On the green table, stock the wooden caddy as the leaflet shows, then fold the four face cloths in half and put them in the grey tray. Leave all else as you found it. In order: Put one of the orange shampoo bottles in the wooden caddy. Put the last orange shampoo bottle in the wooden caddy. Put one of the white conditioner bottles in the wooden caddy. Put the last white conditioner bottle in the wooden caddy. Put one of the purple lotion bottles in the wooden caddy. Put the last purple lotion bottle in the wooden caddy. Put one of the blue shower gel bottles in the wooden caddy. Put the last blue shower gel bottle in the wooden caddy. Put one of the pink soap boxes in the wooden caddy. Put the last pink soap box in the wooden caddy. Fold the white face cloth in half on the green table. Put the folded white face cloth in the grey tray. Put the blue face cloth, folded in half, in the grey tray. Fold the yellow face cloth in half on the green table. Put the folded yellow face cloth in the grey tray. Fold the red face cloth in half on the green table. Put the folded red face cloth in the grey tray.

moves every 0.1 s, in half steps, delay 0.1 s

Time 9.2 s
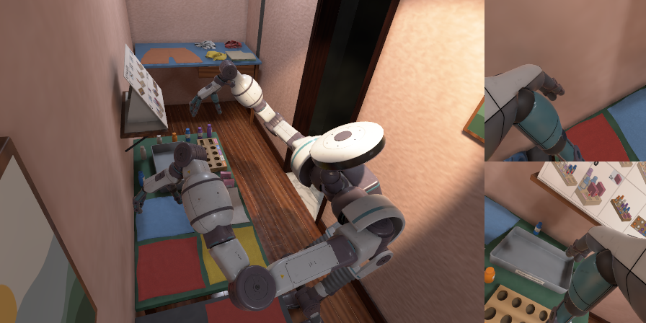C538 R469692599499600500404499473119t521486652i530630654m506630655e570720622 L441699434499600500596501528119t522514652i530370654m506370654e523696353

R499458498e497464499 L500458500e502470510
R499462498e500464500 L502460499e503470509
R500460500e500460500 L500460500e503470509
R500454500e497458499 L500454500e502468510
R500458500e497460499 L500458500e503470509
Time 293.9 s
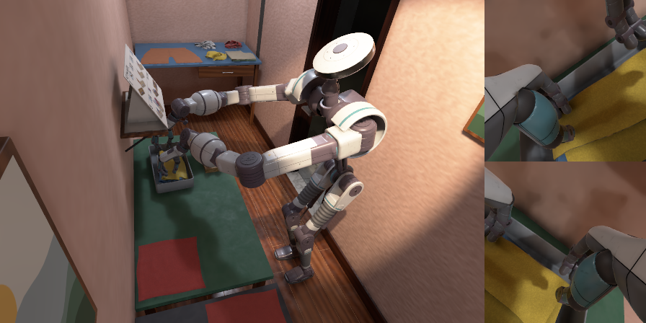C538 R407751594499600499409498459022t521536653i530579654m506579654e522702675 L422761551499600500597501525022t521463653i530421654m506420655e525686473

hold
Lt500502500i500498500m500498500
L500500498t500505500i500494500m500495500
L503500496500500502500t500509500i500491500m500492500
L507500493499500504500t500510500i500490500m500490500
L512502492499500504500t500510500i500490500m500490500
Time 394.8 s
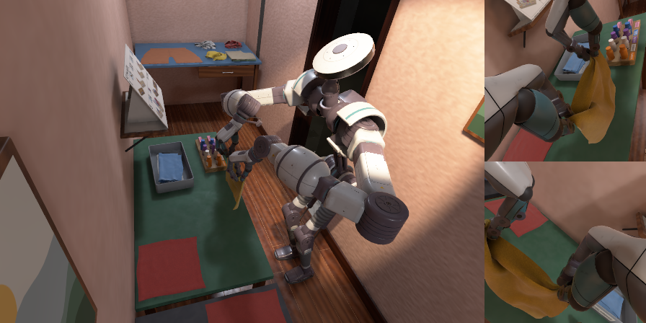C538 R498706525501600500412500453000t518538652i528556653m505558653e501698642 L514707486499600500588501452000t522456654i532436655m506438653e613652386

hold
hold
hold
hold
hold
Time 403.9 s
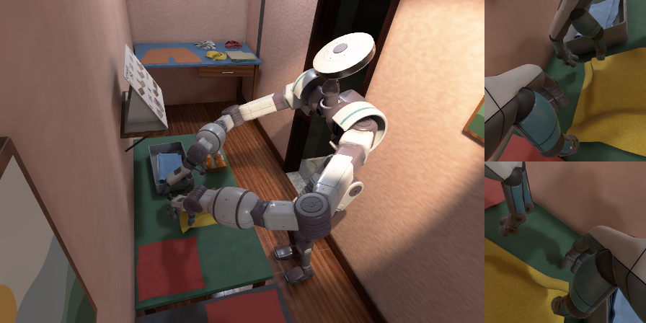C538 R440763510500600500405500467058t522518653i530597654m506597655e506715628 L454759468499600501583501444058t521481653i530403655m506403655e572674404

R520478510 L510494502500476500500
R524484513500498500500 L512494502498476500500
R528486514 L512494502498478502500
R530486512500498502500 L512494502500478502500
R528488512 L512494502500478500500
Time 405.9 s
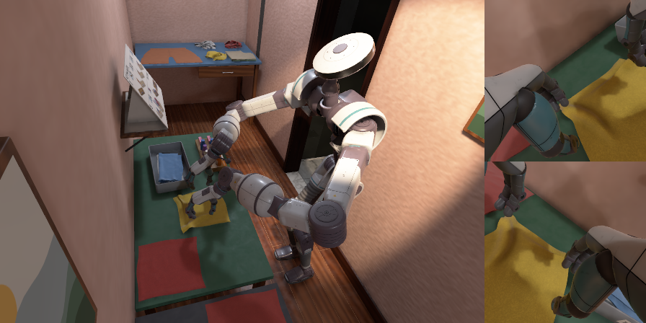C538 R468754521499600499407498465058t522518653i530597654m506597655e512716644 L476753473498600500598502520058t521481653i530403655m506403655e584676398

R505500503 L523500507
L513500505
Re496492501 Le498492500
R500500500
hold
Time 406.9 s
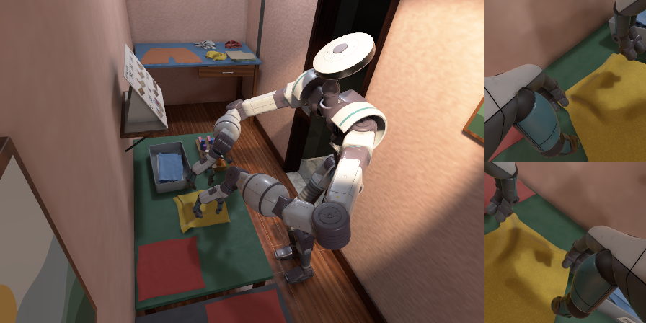C538 R469755521499600499407498464058t522518653i530597654m506597655e512715645 L482755475498600500598501520058t521481653i530403655m506403655e586676397

R484528499500496500500 L490526510500494500500
R482530496498494500500 L488530510500494500500
R482530496498492500500 L488532510500492500500
R484530499500494500500 L488532510500492500500
R484528499500494500500 L493530507498494500500
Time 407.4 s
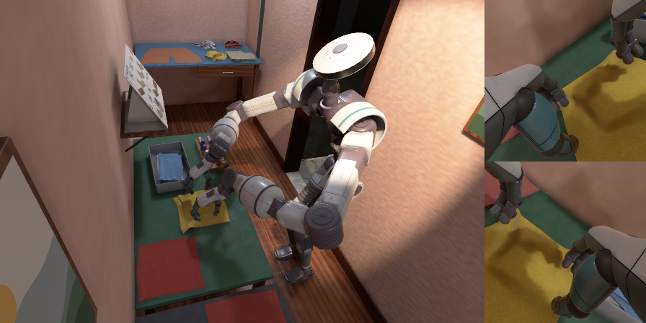C538 R465762520499600499409499459058t522518653i530597654m506597655e513717645 L479762478499600500597501526058t521481653i530403655m506403655e581682400

R486528497 L496528501e490510508
R490524498500496502500 L498524498500498502500e495506505
R494522499 L501522494
R498516502 L504518493
R498512500 L501512494
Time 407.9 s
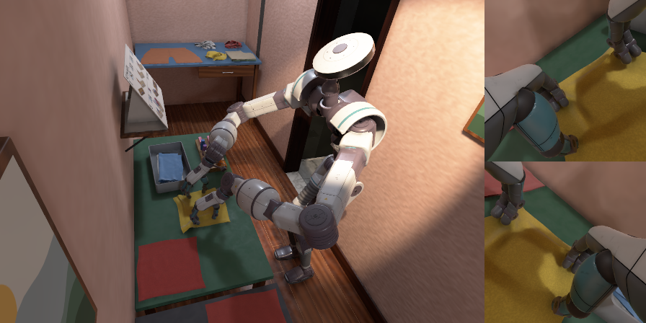C538 R461769520499600499411499455058t522518653i530597654m506597655e514719645 L478769478499600500596502529058t521481653i530403655m506403655e579685402

R498510500 L501508496
R500508500 L501508496
R500508500t500501500 Lt500500501
Li500501500
Lm499500500
Rt499501500 Lt499500500
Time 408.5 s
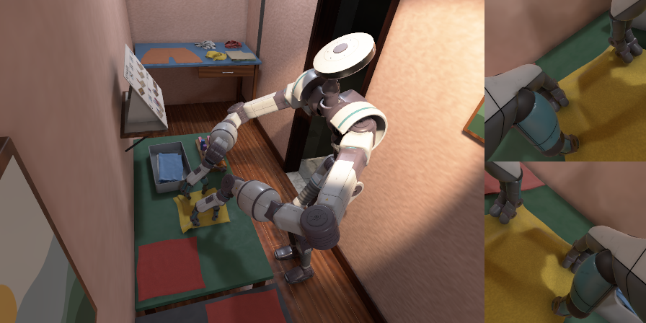C538 R461770520498600499411498455058t522518653i530597654m506597654e514720645 L478770477498600500596502529058t522481654i530403655m506403655e580686402

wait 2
Rt500504500i500497500m500497500 Lt499497500i500504500m500504500
Rt500505500i500495500m500495500 Lt499495500i500505500m500505500
Lm500505500
Rt500501500i500495500m500495500 Li500505500m500505500
Ri500495500m500495500 Lt499500500i500505500m500505500
Ri500495500m500495500 Li500505500m500506500
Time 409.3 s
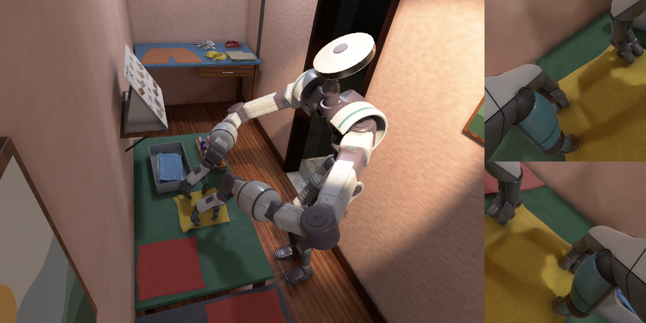C538 R461770520498600499411498455054t521519653i530592654m506595655e514720645 L478770477498600500596501529052t522480654i530407655m505407655e580686402

Rt500501500i500495500m500499500 Li500505500m500506500
Ri500495500 Li500506500m500506500
Ri500495500 Li500506500m500506500
Ri500495500 Li500506500m500506500
Ri500494500 Li500507499m500507499
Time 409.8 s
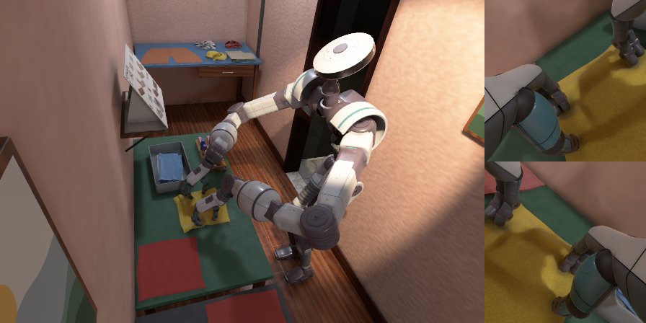C538 R461770520498600499411498455052t521518653i530586655m506594655e514720645 L478770477498600500596502529047t523482654i530414655m505415655e580685402

Ri500494500 Li500507499m500507499
Ri500493500 Li500507499m500507499
Ri500492499 Lm500506500
Rt500503500i500495499m500499500 Li500504500m501505500
R500508502500500498500t501514499i500490497m500495499 Li500504501m501506500
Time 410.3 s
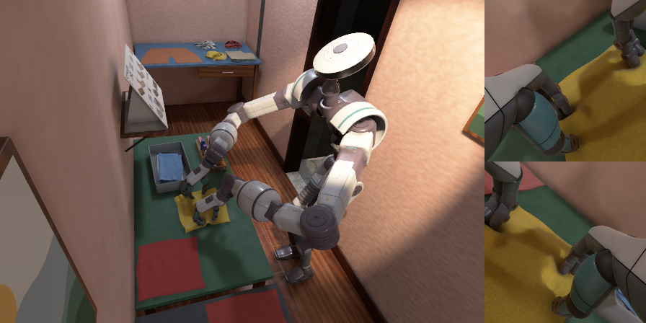C538 R461770520498600499411498455049t521518653i530581656m506593655e514720645 L478770477498600500596502529038t523481654i530422654m505423655e580685402

Rt502526496i500484495m500492498 Li499504500m500506499
Rt503533493i500480493m500489497 Li499507499m500506499
Rt502528493i500484494m500490498 Li500508499m500506499
Rt501516496i500489497m500491499 Lm500505500
Rt501514496i499489497m500493499 Li500506499m500505500
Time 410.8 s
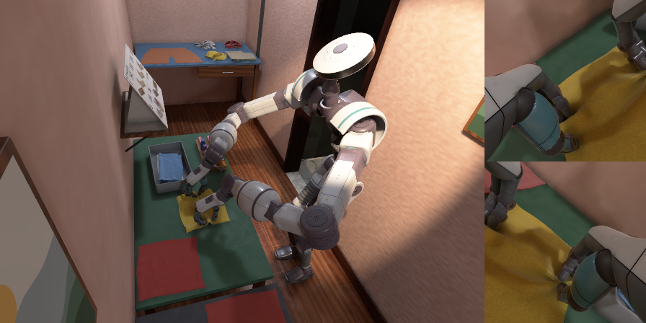C538 R461771520499600499411499455010t523543650i530564651m506583652e514720645 L478770477498600500596502529031t522482654i530428655m506431654e580686402

R500504500t501515495i499487496m500494499 Li500506499m500505500
Rt501517494i499485495m500494499 Li500506500m500506500
Rt502518494i500484495m500495500 Li500505500
Rt502519494i499483494m500495500 Li500506499
Rt502520493i498483493m500495499 Lt499485498i499505498m500503498
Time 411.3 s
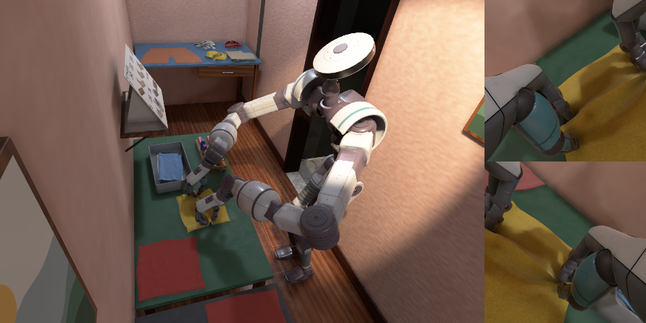C538 R461770520499600499411499455002t522545650i531562653m506572651e514720645 L478770477498600500596502529024t523482654i530436655m506438655e580685402

Rt503521493i499481493m500495499 Lt500473496i499511496m501507497
Ri501481492m500496499 Lt502464492i499516493m501510495
Rt503519494i497482492m500496500 Lt502469491i499516492m501509495
Rt504518494m501495499 Lt502473492i498515493
hold
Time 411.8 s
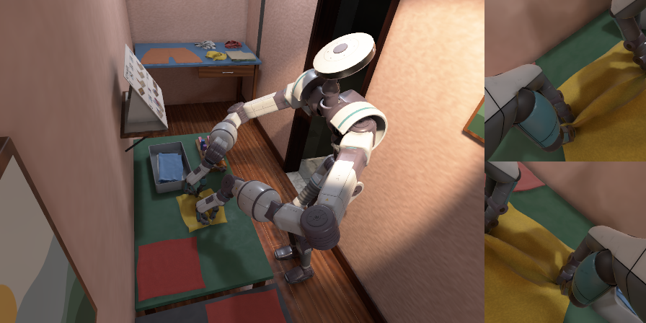C538 R461770520499600499411499455000t519551649i529558653m506568652e514720645 L478770477498600500596502529000t522465652i531443652m506444652e580686402

Rt506519493m500494498
Lt502473491
Lt502472491
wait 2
R500506502 L498504500
R500504502e497494504 L498500500
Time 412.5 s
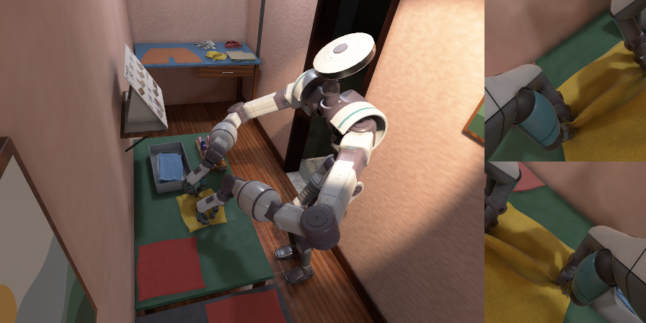C538 R461770520499600499411499455000t517551650i529559654m505567652e514720645 L478770477498600500596502529000t522464652i531443653m506444652e580686402

R498498500t507519493 L498494500
R498492500 L498488500
R500488500m501495498 L500484500i498516492
R502484500 L500484500
R502486500t507519493 L500488500
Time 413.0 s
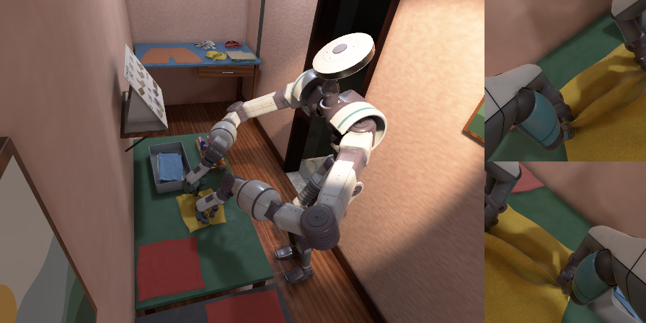C538 R461768520499600499411499455000t517552650i529559654m506564651e513718645 L478768477498600500596502529000t522463652i530442653m506444652e580685402

R500492500m500497499 L500494500
L500498500
hold
hold
R500496500 L500496500
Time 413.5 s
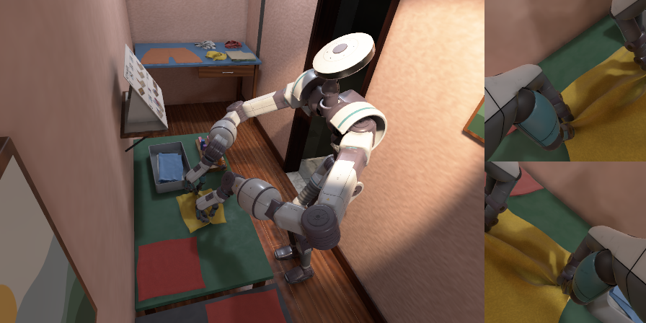C538 R461766520499600499411499455000t517552650i529559654m506564652e513717645 L478766477498600500596502529000t521463652i529442653m506443652e580684401

R500492500 L500492500
R500486500 L500486500
R500480500 L500478500
R500468500 L498468500e497478495
R500462500 L498462502
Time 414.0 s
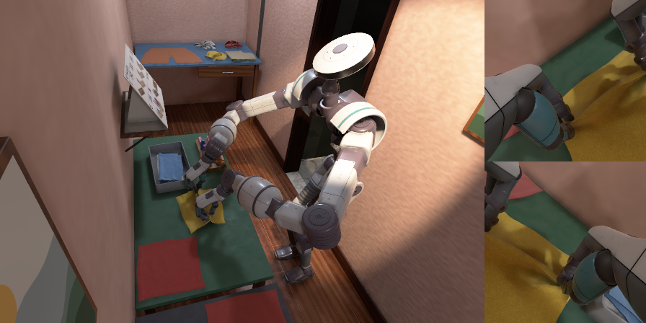C538 R461762520499600499411499455000t517552650i529559654m506564652e512716645 L478762477498600500596502529000t521463652i529442653m506443652e581683401

R500458502e487478501 L500458502
R498454500e488476500 L500454500500500498500
R498450500e488478498 L498452500
R500454500e488482498 L498454502
R498454500500502500500e488482498 L500454502
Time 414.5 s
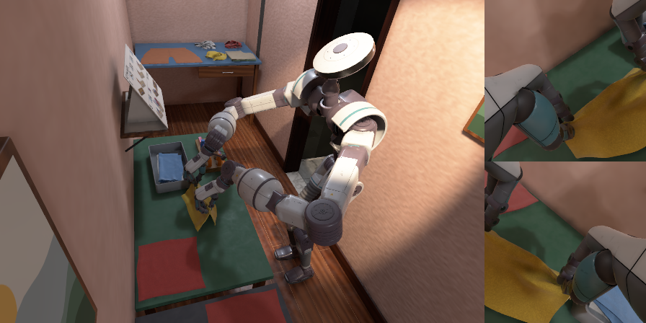C538 R461750520499600499411499455000t517552650i529559654m506564652e509711645 L477749477498600500596502529000t521463652i529442653m506443652e580676400

R498452500e487480495 L498452502500502500500
R500452500 L496450501
R500454500 L500456502
R498454498 L498454502
R498460500 L498458500
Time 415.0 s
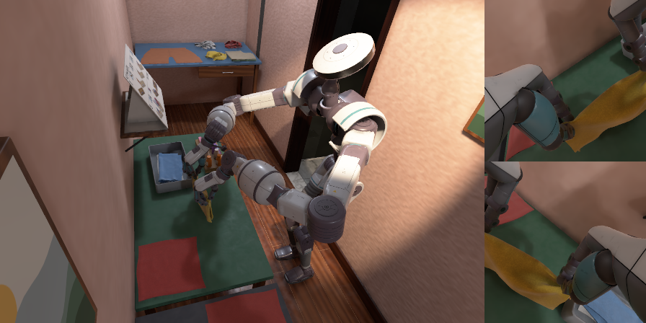C538 R461737520499600499410498456000t517552650i529559654m506564652e506706645 L477737478498600500596502528000t521463652i529442653m506443652e580671399

R500468500 L498466500e498478500
R500474500 L498474500
R500482500 L500482502
R500490500 L500492500
hold
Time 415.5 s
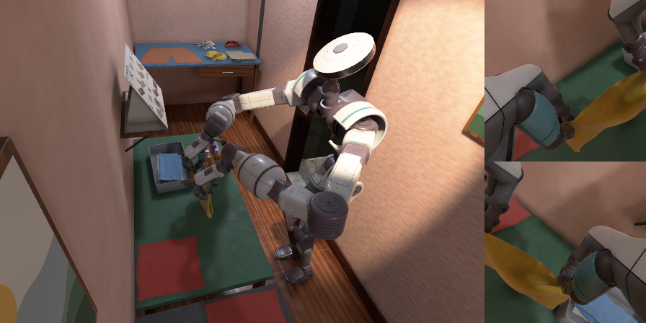C538 R461730520499600499410499456000t517552650i529559654m506564652e505703643 L477729478499600500596501528000t521463652i529442653m506443652e580666398

hold
L500500500
hold
hold
hold
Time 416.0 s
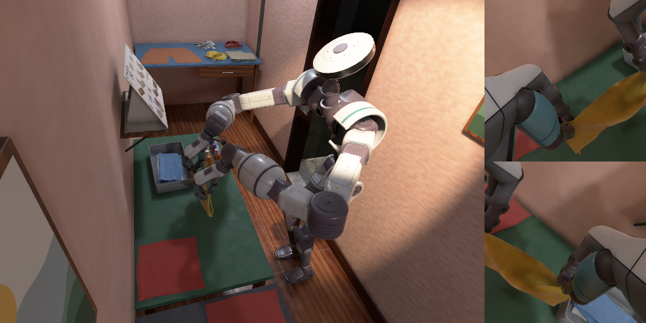C538 R461729520499600499410499456000t517552650i529559654m506564652e504703643 L477729478499600500596501528000t521463652i529442653m506443652e580666398

hold
hold
hold
hold
hold
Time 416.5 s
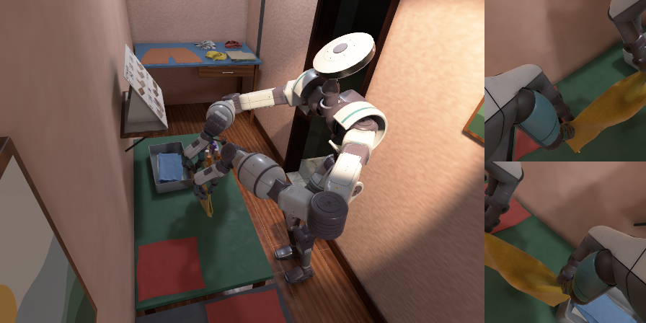C538 R461729520499600499410499456000t517552650i529559654m506564652e504703643 L477729478499600500596501528000t521463652i529442653m506443652e580666398

hold
hold
hold
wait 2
R497498505 L499498506
R494494511 L496494511
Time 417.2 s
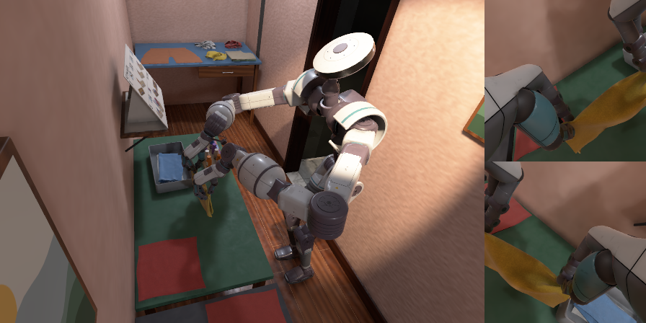C538 R461729520499600499410499456000t517552650i529559654m506564652e504703643 L477729478499600500596501528000t521463652i529442653m506443652e580666398

R490488520500502500500 L490488520
R487484532 L483484531500502500500
R481482545e506480538 L479480545
R474482556e509476547 L474480556e446488532
R470482567e515478554 L470482567e439488540
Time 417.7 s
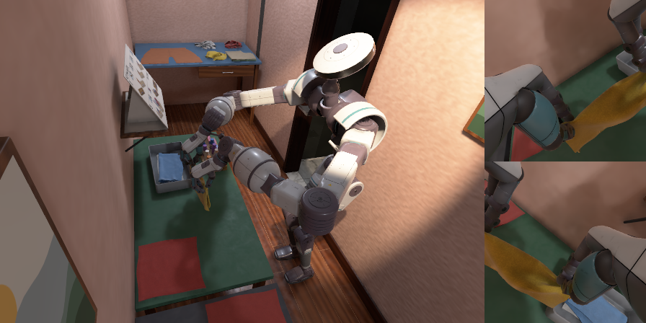C538 R457725528499600499410498457000t517552650i529559654m506564652e505700649 L473725486498600500596501527000t522463652i529442653m506443652e574666402

R468486575e522480560 L466486575e433494547
R467492581500502500500e528482563 L465490579498502500500e434500554
R469498581e530482563 L467496581e435502556
R467500581 L467500581e437502558
R467500579 L467500579e441502559
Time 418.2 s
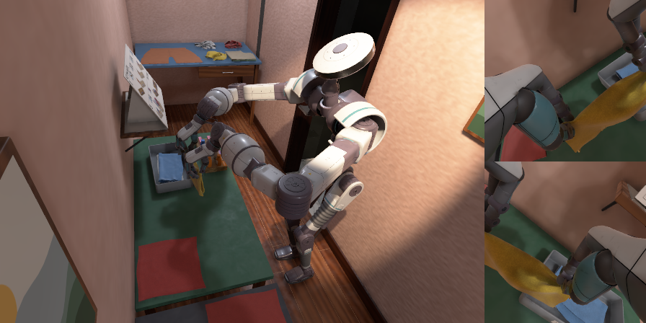C538 R448723549499600499410498457000t517552650i529559654m506564652e511694665 L464722507499600499596501527000t522463652i529442653m506443652e556664415

R469500579498502500500 L467498579e444502562
R469500581 L467498579500502502500e446502562
R469500581 L467500581e450504565
R469500581 L467500581e451504568
R467496581500502500500 L465496579e455500570
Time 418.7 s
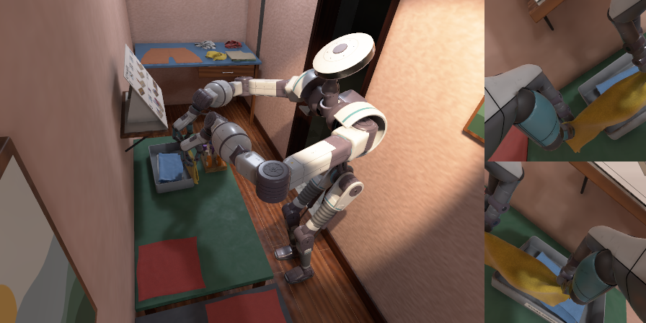C538 R439723573499600499409498458000t517552650i529559654m506564652e522688683 L454722530499600499597502526000t522463652i529442653m506443652e538665437

R467504579 L468504577500502500500e457504569
R463508572 L462508574e461506570
R458520563 L458518565e468510567
R457526550 L457524550e476514558
R460534537 L460532537e482518545
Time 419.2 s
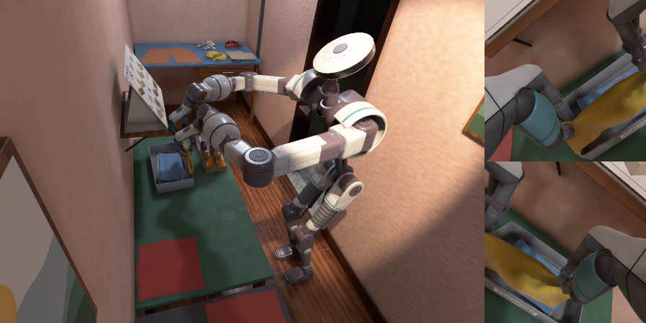C538 R429725590499600499409499459000t517552650i529559654m506564652e527685689 L444724548499600499597501525000t522463652i529442653m506443652e529666452

R469538522 L469538522e487522532
R479536514 L477538514e494520521
R488532508 L487534505e498518512
R493526503 L493526503e501514504
R498520500 L498518500
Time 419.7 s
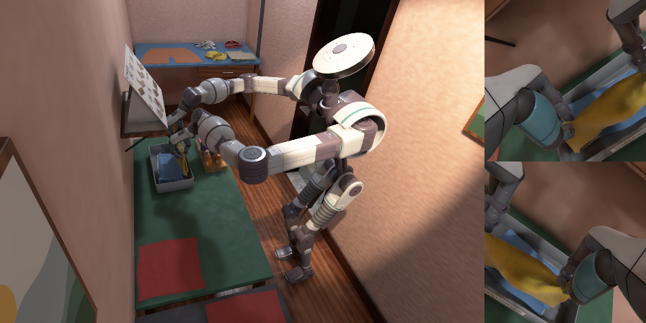C538 R423735595500600499409499459000t517552650i529559654m506564652e528687689 L437734553499600499597501525000t522463652i529442653m506443652e526671461

R500512500 L498512500
L500506498502500500500
hold
hold
hold
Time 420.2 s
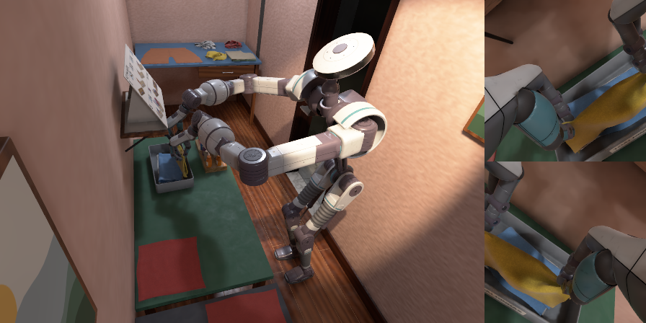C538 R423737595499600499409499459000t517552650i529559654m506564652e528688688 L437736552499600500597501525000t522463652i529442653m506443652e526673461

hold
hold
R498504500 L498506500
R496510499 L496510499
R491520496 L490520498
R485528495 L484526497
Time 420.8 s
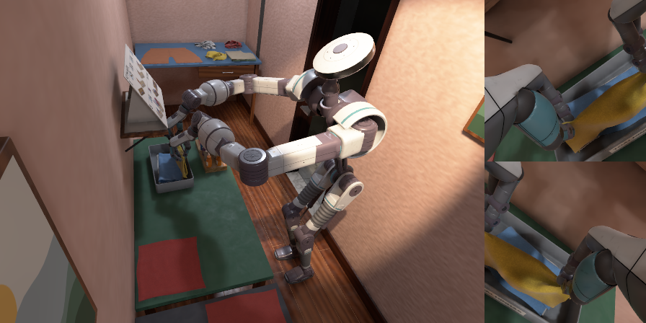C538 R422739595499600499409499459000t517552650i529559654m506564652e528690688 L437738552499600500597501525000t522463652i529442653m506443652e526674462

R479534494 L479534494
R473536492 L473536492e498512512
R469538492 L469538492
R469538492 L469538492
R469538490 L469538492
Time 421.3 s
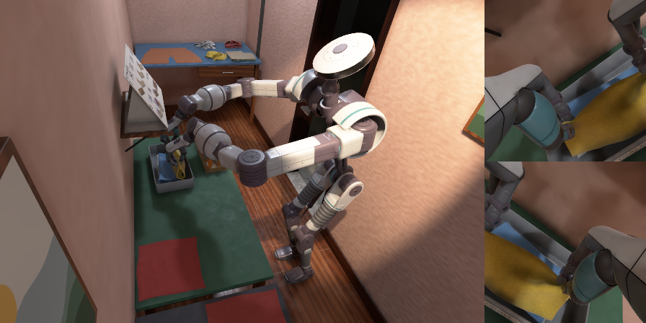C538 R415748593500600499409499459000t517552650i529559654m506564652e524695681 L430747550499600500597501525000t522463652i529442653m506443652e526679465

R467536491 L468536489
R467536491 L468536489
R469534490 L471536492
R473530490 L473528494e496508518
R477524493 L477524493
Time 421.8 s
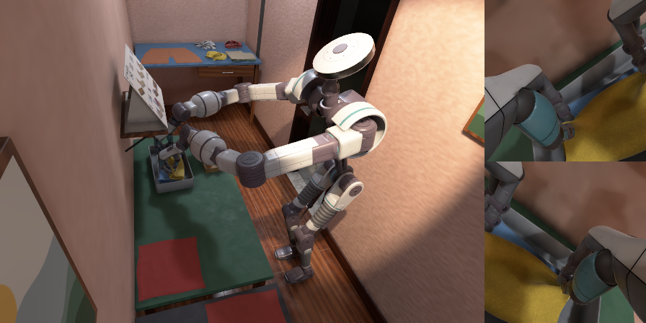C538 R408757591500600499409499459000t517552650i529559654m506564652e520699675 L422756548499600500597501525000t522463652i529442653m506443652e525683470

R482520496 L481518494
R487516495 L487516495
R490510498 L490510498
R494506499 L494508499
Rt507519492m501496498
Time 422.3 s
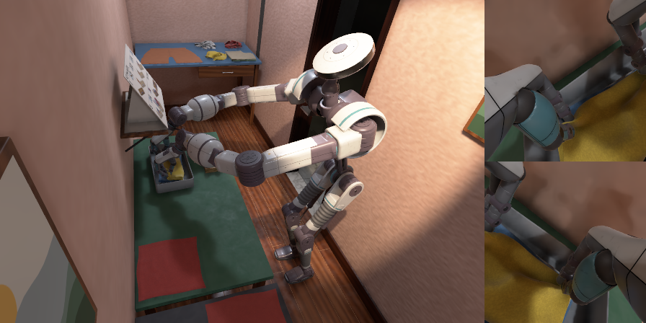C538 R403762590500600499409499459000t517552650i529559654m506564652e518702670 L417761547499600500597501525000t522463652i529442653m506443652e525685473

hold
hold
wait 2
Rt507519493 Lt503474492m501505497
Rt506511496i500492496m500501500 Lt502480495i500508496m500498499
Rt505495501i501508500m500510502 Lt501492499i501491501m499487501
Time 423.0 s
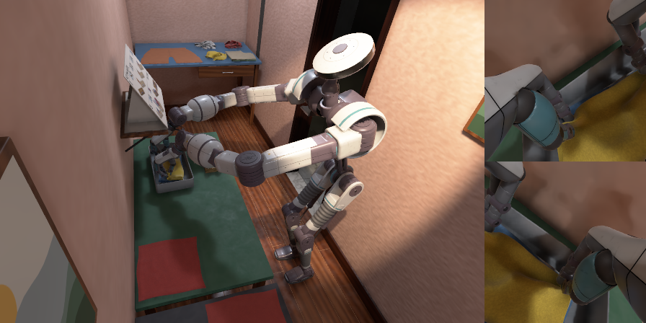C538 R403762590499600499409499459000t517552650i529559654m506564652e518702670 L417761547498600500597502525000t522463652i529441653m507443653e525685473

Rt504484503i500518501m500513502 Lt500502501i500482502m499478503
Rt504481504i500518501m500513502 Lt499505501i500481501m500482501
Rt502483503i500514501 Lt499507501i500484499m500489500
Rt501489501i500506500 Lt500503500i500494499
Li500499500
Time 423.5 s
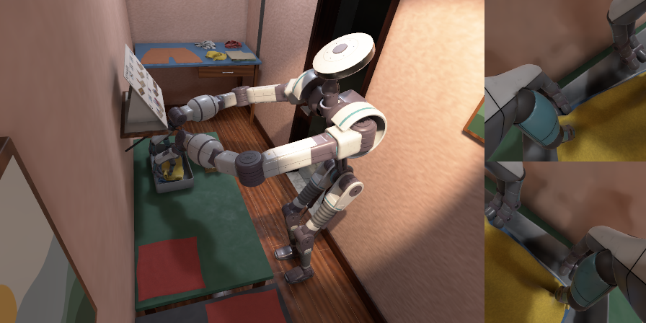C538 R403762590499600499409499459025t522534653i530580655m506580655e518702670 L417761547498600500597502525025t521465653i530419654m506419654e525685473

Rt501496500
Rt501498500
Rt500500501
Rt500501500
Rt500502500
Rt500503500
hold
Rt499503500
hold
R498496500t499502500e498492502 L498496498
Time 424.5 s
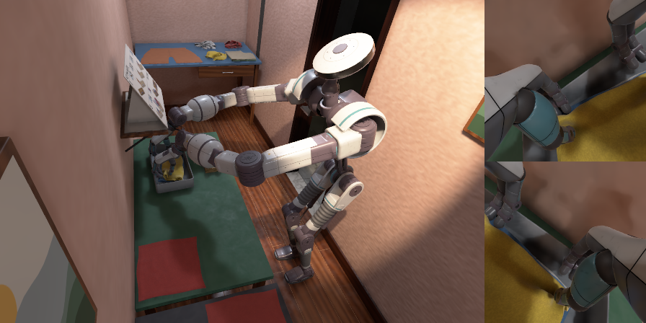C538 R403762590499600499409499459027t522533654i530581655m506581655e518702670 L417761547498600500597502525025t521465653i530419655m506419654e525685473

R496490499t500502500 L496490497
R498480500 L498480500
R504474501t500501499 L502472500
R513464505 L513464505
R525458507t500499500 L525460507e500476482
